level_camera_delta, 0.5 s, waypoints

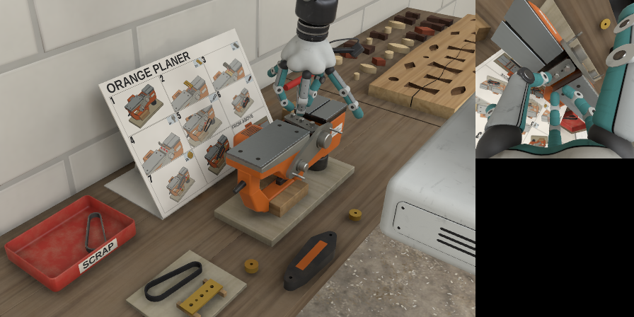R 128 489 960, -7 100 6, -68 0 -73, 28, tips 0 -22 147, 113 -37 129, 13 18 146, -13 18 146, -113 -37 129. Base. Camera 698, 0 54 84, 100 0 0

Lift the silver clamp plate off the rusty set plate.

R497527501499499501499i500500500m500500500r500500500l500500500 B500500500
